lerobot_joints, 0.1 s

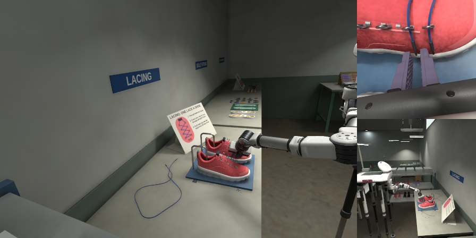R joints -73 85 102 104 74 45 -116, 769 49 72, 32 -55 -77, -95 -18 -27, 14. Torso joints 675. Base. Camera 659 1025 639, 40 -86 -32, -92 -39 -9
{"j1.pos": -72.6, "j2.pos": 85.0, "j3.pos": 102.5, "j4.pos": 103.8, "j5.pos": 73.9, "j6.pos": 45.3, "j7.pos": -116.3, "grip.pos": 12, "t1.pos": 675.1, "forward.pos": 0.0, "left.pos": 0.0, "turn_left.pos": 0.0}

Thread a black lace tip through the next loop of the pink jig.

{"j1.pos": -72.5, "j2.pos": 85.1, "j3.pos": 102.5, "j4.pos": 103.8, "j5.pos": 74.0, "j6.pos": 45.3, "j7.pos": -116.5, "grip.pos": 17, "t1.pos": 675.1, "forward.pos": 0.0, "left.pos": 0.0, "turn_left.pos": 0.0}
